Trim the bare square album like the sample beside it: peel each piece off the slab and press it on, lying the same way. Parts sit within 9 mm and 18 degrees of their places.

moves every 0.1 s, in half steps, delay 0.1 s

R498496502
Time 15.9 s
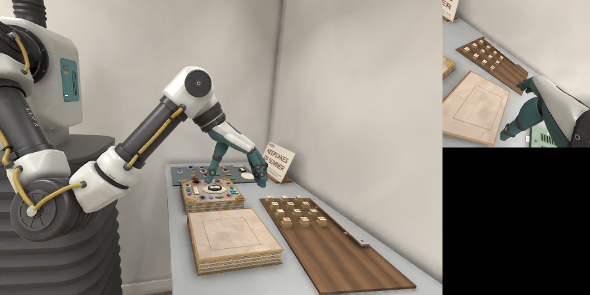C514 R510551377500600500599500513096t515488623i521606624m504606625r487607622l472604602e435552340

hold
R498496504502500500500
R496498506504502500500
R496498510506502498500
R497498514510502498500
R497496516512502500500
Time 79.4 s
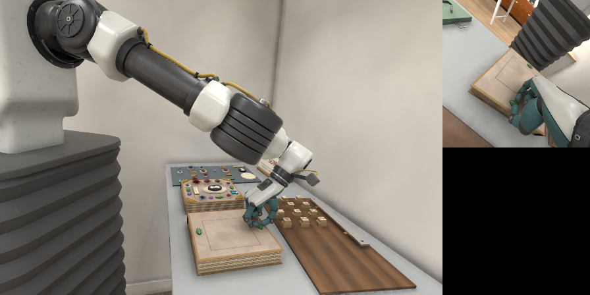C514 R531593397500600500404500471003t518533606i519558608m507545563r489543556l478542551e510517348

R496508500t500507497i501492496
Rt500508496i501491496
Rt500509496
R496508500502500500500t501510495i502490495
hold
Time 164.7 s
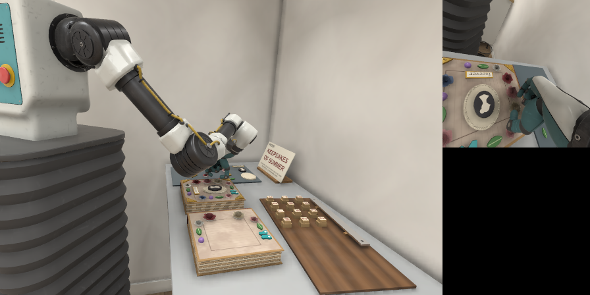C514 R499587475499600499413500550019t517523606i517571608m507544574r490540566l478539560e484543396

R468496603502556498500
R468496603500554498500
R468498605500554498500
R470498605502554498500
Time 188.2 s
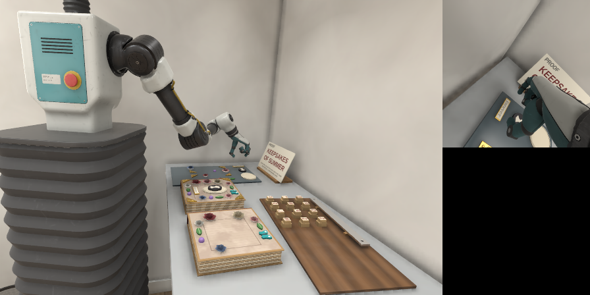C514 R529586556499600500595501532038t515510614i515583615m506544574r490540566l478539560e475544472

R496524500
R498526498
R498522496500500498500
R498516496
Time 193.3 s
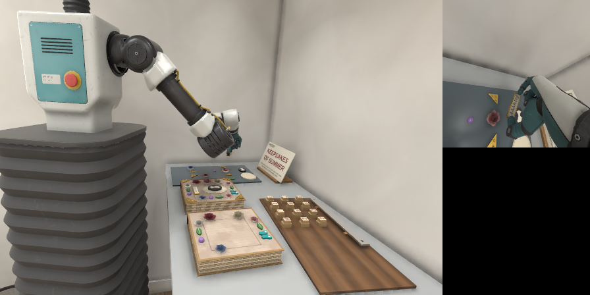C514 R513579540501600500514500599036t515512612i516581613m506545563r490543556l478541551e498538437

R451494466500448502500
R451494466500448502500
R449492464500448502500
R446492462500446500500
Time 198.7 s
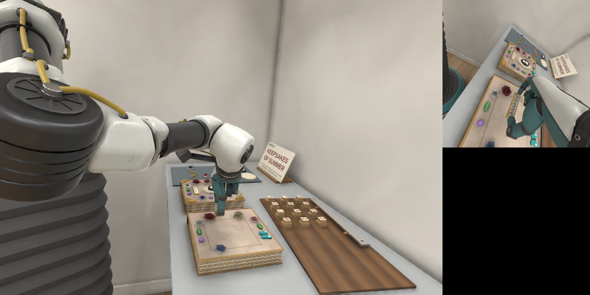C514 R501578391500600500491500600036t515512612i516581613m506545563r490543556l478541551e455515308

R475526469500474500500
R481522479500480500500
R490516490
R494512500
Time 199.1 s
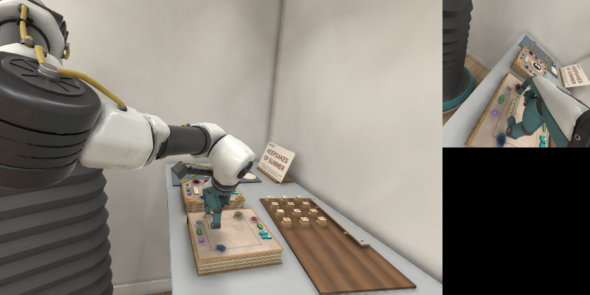C514 R497584385500600501475499597036t515512612i516581613m506545563r490543556l478541551e456511305

R498508502
hold
R500500502
hold
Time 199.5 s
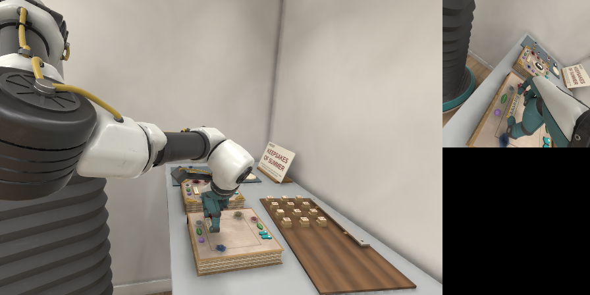C514 R497585385500600501475499597036t515512612i516581613m506545563r490543556l478541551e454514306

hold
hold
R502508502498498498500
R504518504
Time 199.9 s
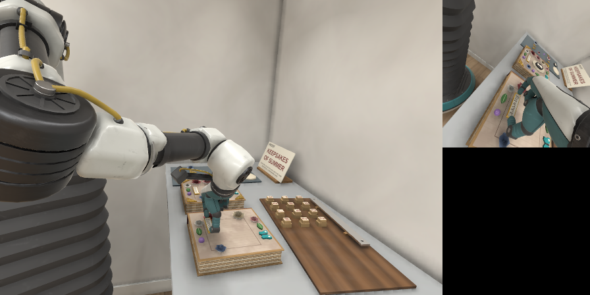C514 R497586385500600500475500597036t515512612i516581613m506545563r490543556l478541551e454515306

R502522504498498500500
R502522504
R500520502
R498516502
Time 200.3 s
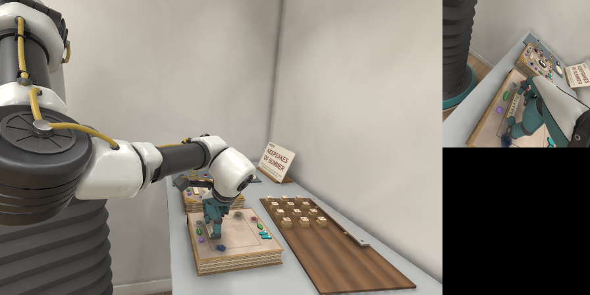C514 R498591385500600499474501596036t515512612i516581613m506545563r490543556l478541551e451523310

R498510502
R500510500
R500510500
hold
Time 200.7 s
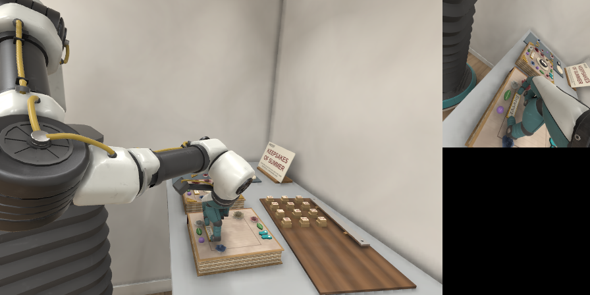C514 R497592385501600499474501596036t516512611i516581612m506545563r490543556l478541551e449526311

hold
R500504500t500509499i500492498
R498498500t499500500i500500501
R498490502t500498504i500502504
R500478502t500497505i500503505
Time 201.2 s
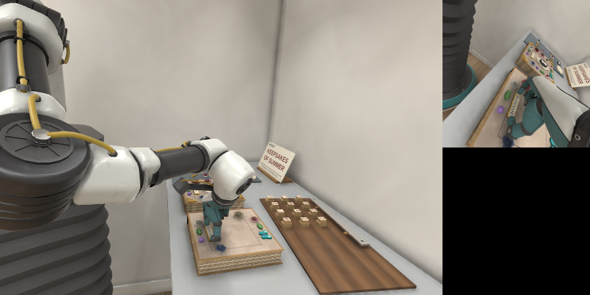C514 R497592385500600499474501596036t515512612i516581612m506545563r490543556l478541551e450526311

R500454502i500503504m500500501r500500501
R498434502502500500500t501503497i500496495m500499512r500497510l501498508
R498434502t502513490i501488491
R498450502500500502500
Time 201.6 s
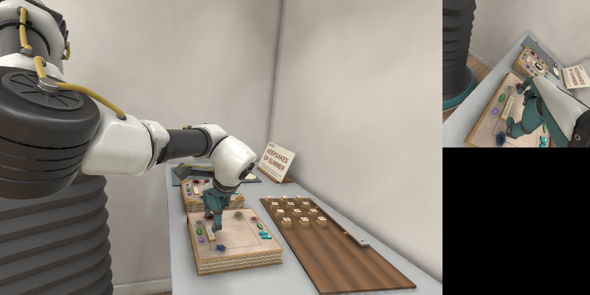C514 R498581385501600500474500596032t516514612i516578611m506543572r490540564l479539557e457508305

R498472502t500508495i500496498
Rt499503498i500495498m500500499r500500499
Rt500501500i500498500m500500499r500500501
Rr500500501
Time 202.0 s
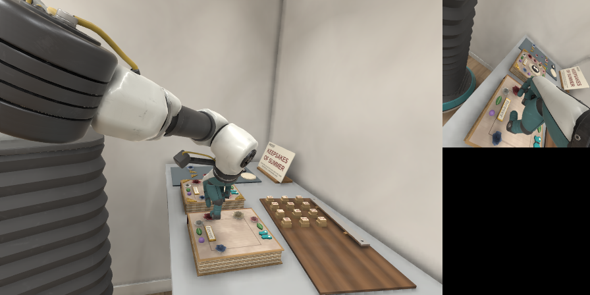C514 R497578385500600500474500596020t516522606i517571607m506544574r490540566l479539559e460501305

Rt501502499i501495499r500501500
Rt500501500i500499500m500500501r500500499 B503502505
Rr500500499 B510506518
R500498506i500503500 B521512536
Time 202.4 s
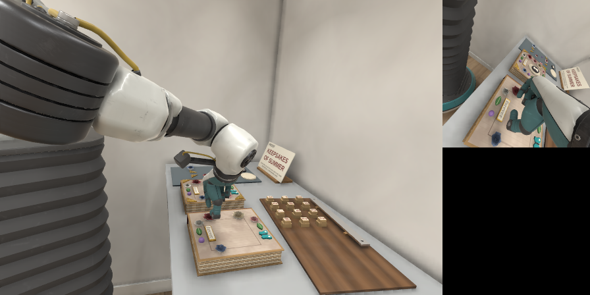C514 R498577388500600500472500596018t517524606i517569608m506544574r490540566l479539559e463501308

Rr500500501 B530518552
Ri500501500 B535523562
B536523564
B532520557
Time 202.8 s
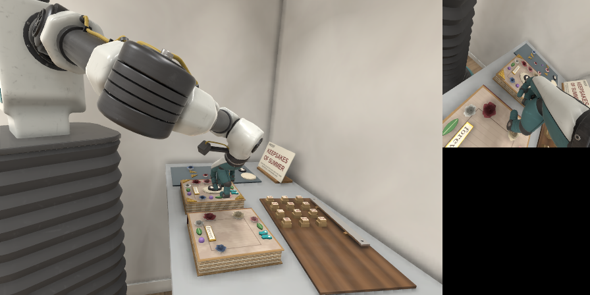C514 R504578424499600500457500590019t517524607i517571608m506544575r490540566l479539559e481503338

B524515543
B514509525
hold
hold
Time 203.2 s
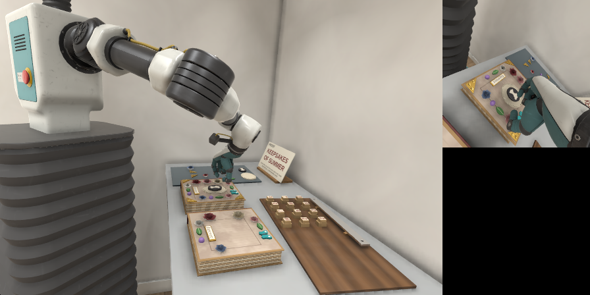C514 R504578443500600499449501586019t517524607i517571608m506544575r490540566l479539559e489500355

hold
hold
hold
hold
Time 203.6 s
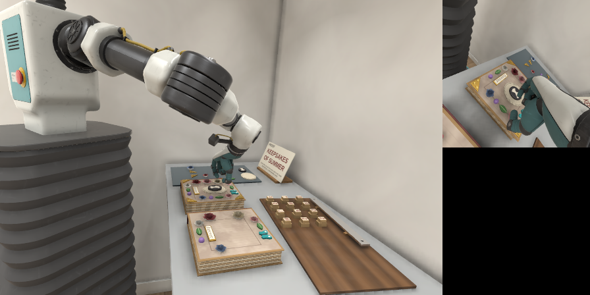C514 R504578441500600500449500586019t517524607i517571608m506544575r490540566l479539559e489501354

hold
hold
hold
R500498506500504500500
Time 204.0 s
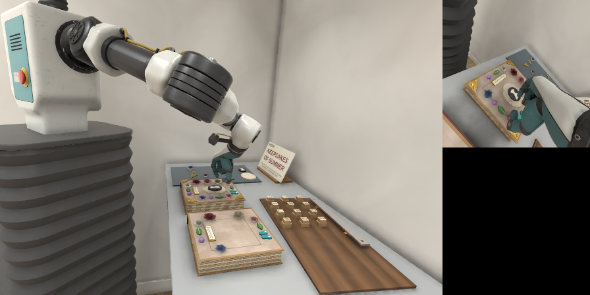C514 R504578442500600500449500586019t517524607i517571608m506544575r490540566l479539559e489501354

R505500518500510500500
R509504536500520500500
R514506551500528500500
R515510563500532500500
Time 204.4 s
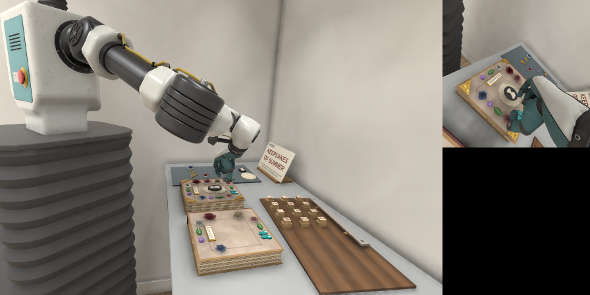C514 R505578446499600500458500591019t517524607i517571608m506544575r490540566l479539559e486510355

R517512571500534498500
R515512579500532498500
R511512588500532498500
R508512594500530498500
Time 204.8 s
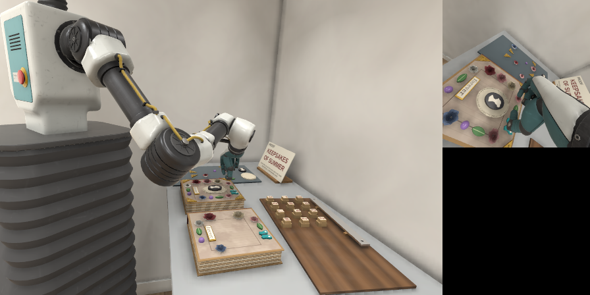C514 R509581460499600500479500598019t517524607i517571608m506544575r490540566l479539559e475536368

R504514598500528498500
R500514604500526498500
R494514608500526498500
R486514613500524498500
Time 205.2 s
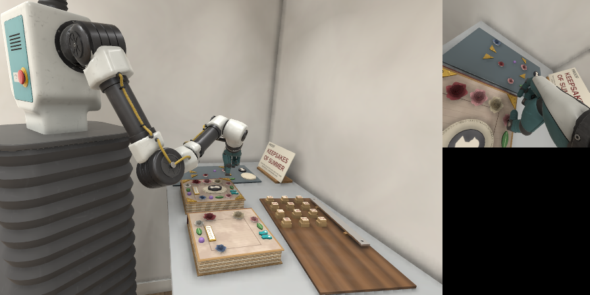C514 R509585483499600500501500600019t517524607i517571608m506544575r490540566l479539559e459554403

R480516611500520498500
R482520589500514498500
R486524557500510498500
R493528526
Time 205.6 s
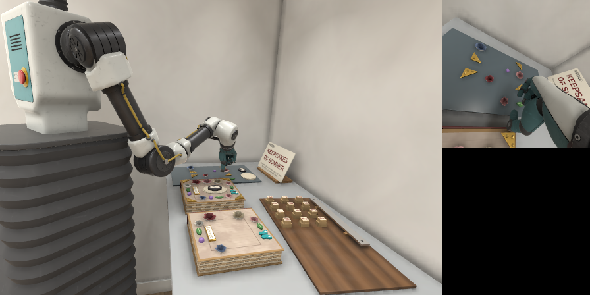C514 R506589502499600500512501599019t517524607i517571608m506544575r490540566l479539559e450555423

R496528508
R498524500
R496516498
R496508500
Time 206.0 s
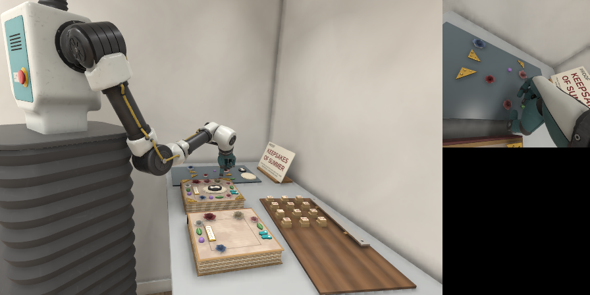C514 R506594503500600500513500599019t517524607i517571608m506544575r490540566l479539559e449555424

hold
R498498498
hold
hold
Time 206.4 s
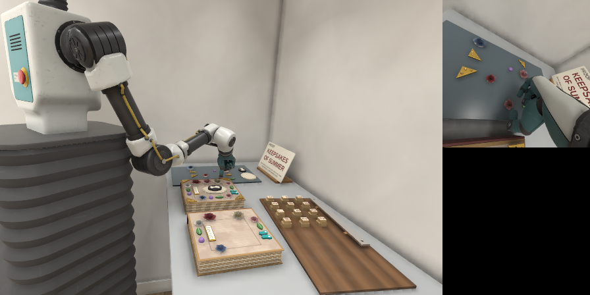C514 R506595503500600500513500599019t517524607i517571608m506544575r490540566l479539559e449555424

hold
hold
R496496498
hold
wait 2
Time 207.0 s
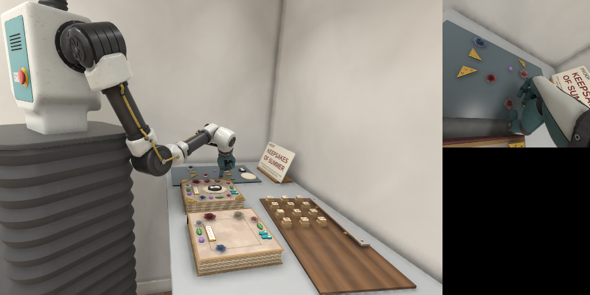C514 R506595502500600500513500599019t517524607i517571608m506544575r490540566l479539559e449555423

R496500502500502500500
R492506504500504500500
R490510506
R490512506500504498500
R494516504
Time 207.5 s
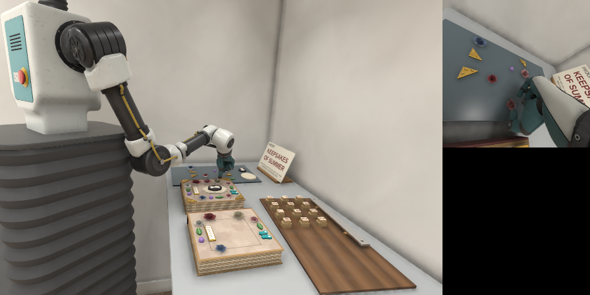C514 R505597503500600500515500599019t517524607i517571608m506544575r490540566l479539559e447556424

R496522500
R498520500
R498512500
R498504500
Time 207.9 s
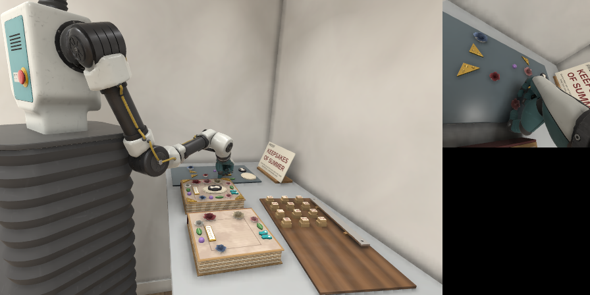C514 R504602504500600500516500599019t517524607i517571608m506544575r490540566l479539559e446556424

hold
hold
Rt501505500i501495500
R498498500
Ri500495500
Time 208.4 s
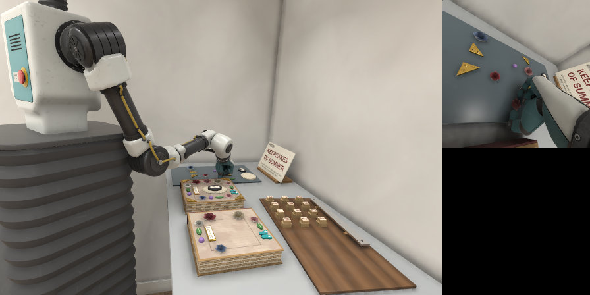C514 R504602504501600500516500599016t517525607i517569607m506544575r490540566l479539559e446556424

Ri500496501
Ri500496501
Rt500502500i501495501
Rt500497500i501495500
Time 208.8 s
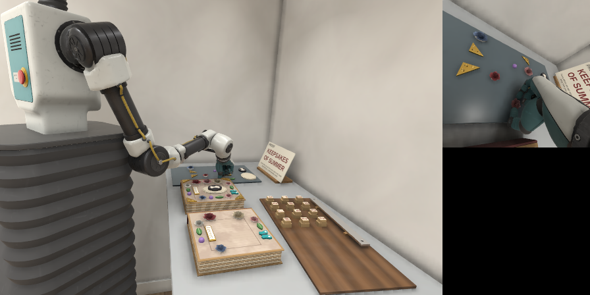C514 R505602504501600500516500599010t518528607i518563608m506544575r490540566l479539559e446556424

Ri501495500
Rt500501499i500499499
Rt500505498i500497498m500500498r500500499l500500499
Rt500508498i500495497m500500497r500500497l500500497
Ri501494497m500500497l501500497
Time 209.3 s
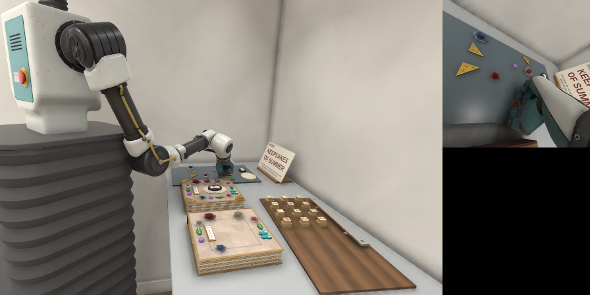C514 R504602504500600500516500599009t517528606i518562608m506544573r490540565l478539558e446556424

Rm500500497r500500497
Rm500500497r500500497l501501498
Rm500500497l500500498
Rm500500497r500500497l500500498
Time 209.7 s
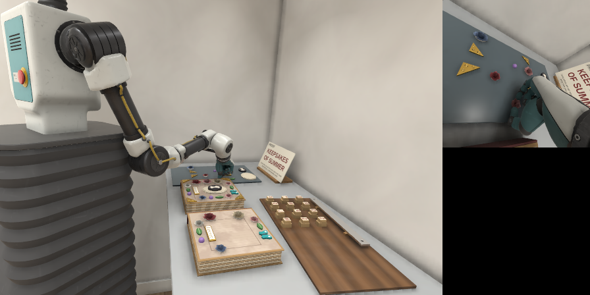C514 R504602504500600500516500599009t517529607i518562608m506544570r490540562l479540556e446556424

Rm500500497r500500497l500500498
hold
R498496500m500500497r500501497l500501498
R498492500
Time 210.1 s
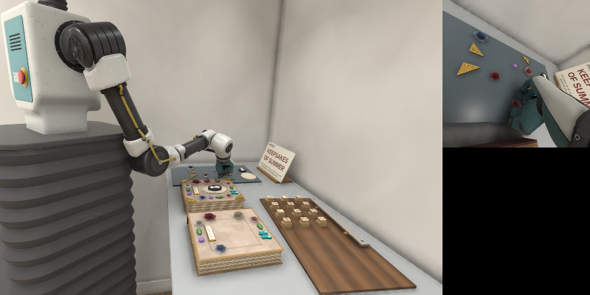C514 R504602504500600500516500599009t517529607i518563608m506544566r490540559l479540553e446556424

R498488500
R498484500t500505497m500501498r500501499l500501499
R498474500
R498458500
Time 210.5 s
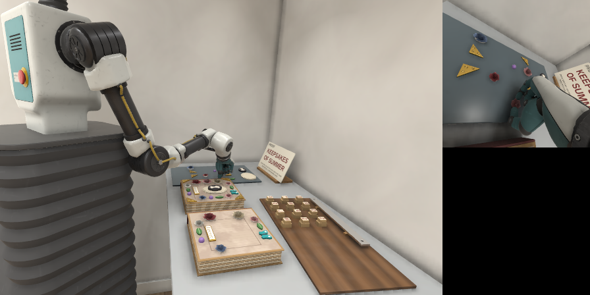C514 R504600504500600500516500599009t518529607i518562608m506544564r490541557l478541552e446556424

R502448498500498500500r499501499
R508446494500494500500
R517452483500484500500
R531460469500474500500
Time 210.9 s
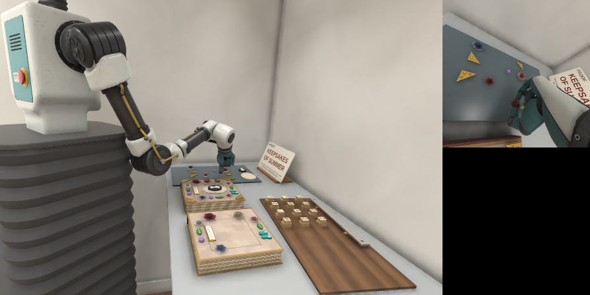C514 R506591503500600500513500599009t518529607i518562608m506545563r490542556l478542551e448555424

R542468452500466502500
R546476438500460502500
R545486426500458500500
R541494416500458500500
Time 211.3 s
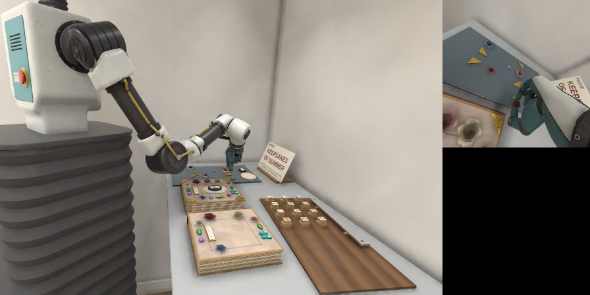C514 R516585491500600500485500599009t518529607i518562608m506545563r490542556l478542551e465550413

R538496404500456500500
R536496394500456502500
R533496383500454502500
R529496375500454502500
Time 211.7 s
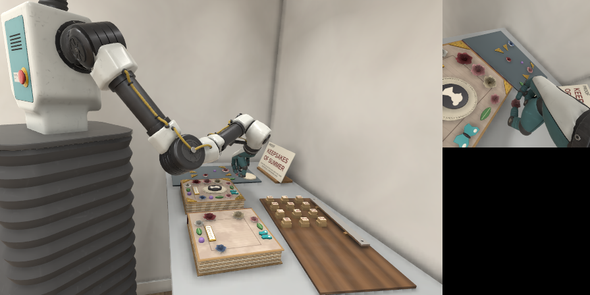C514 R523585473500600500459500591009t518529607i518563608m506545563r490542556l478542551e475545401

R523498369500456500500
R519496367500458500500
R513496369500460500500
R511496367500460502500
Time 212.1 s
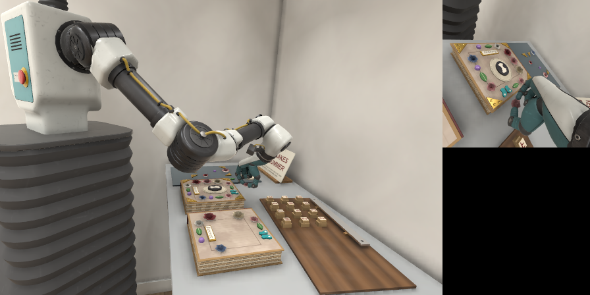C514 R528585443500600500431500572009t518529607i518563608m506545563r490542556l478542551e485531379

R505498368500462502500
R503498368498462500500
R501496368498462500500
R497496372500464500500
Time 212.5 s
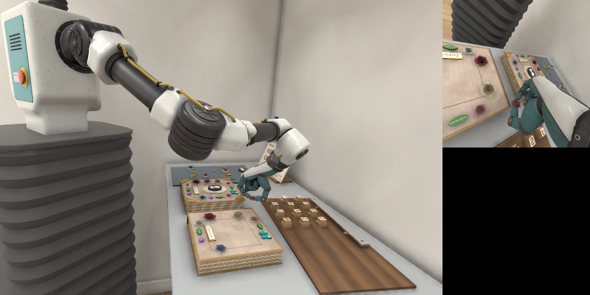C514 R529585419500600500416500554009t518529607i518563608m506545563r490542556l478542551e487521368

R495496372500466500500
R493496378498466500500
R491496386498466500500
R490496394498468500500
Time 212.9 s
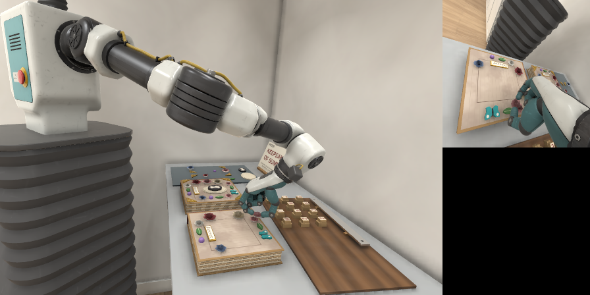C514 R529585394500600500405500532009t518529607i518563608m506545563r490542556l478542551e489506357

R491498414500474500500
R494502442500482502500
R495504470500490502500
R494506488498496500500
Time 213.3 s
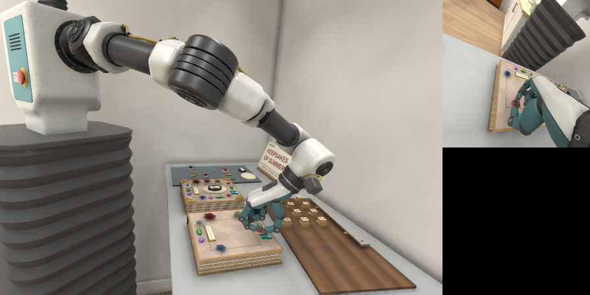C514 R528586378499600501401499515009t518529607i518562608m506545563r490542556l478542551e490496354

R494504498
R494504502
R496500502
hold
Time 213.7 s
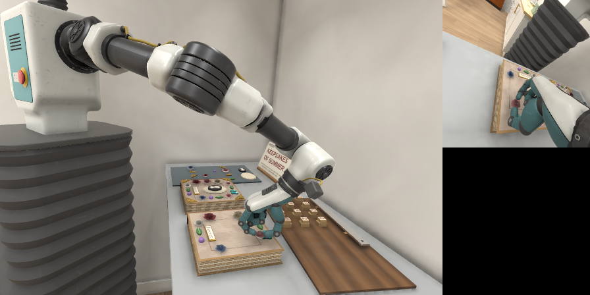C514 R528588377500600500401500515009t518529607i518563608m506545563r490542556l478542551e490498354

R498496500
hold
hold
hold
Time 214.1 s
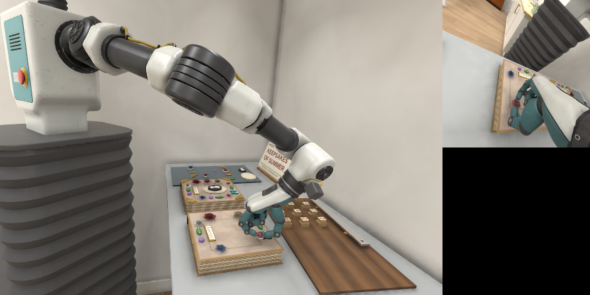C514 R528588377500600500401500515009t518529607i518562608m506545563r490542556l478542551e490499354

hold
R494494502
hold
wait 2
R498504500
